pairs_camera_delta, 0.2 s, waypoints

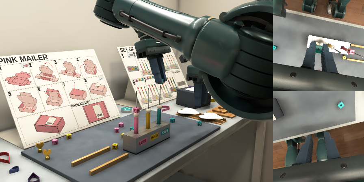R 209 33 976, 0 97 22, 66 -16 73, 25. L 73 -38 908, 25 97 -1, -66 16 -73, 13. Base. Camera 370, 1 -98 -22

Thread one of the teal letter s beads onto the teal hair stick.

R: position x=+0 y=+0 z=+0 | L: position x=+0 y=+8 z=+2 rotation rx=-0.1 ry=+0.0 rz=+0.0 grip=-5 | base forward=+0 left=+0 turn_left=+0.0
